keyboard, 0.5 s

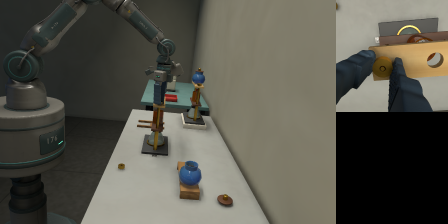R -7 298 1158, -1 100 0, 36 0 93, 26. Base. Camera 557, 3 29 96, 100 -10 0

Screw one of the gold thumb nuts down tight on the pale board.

> d7 s11 e60 x12
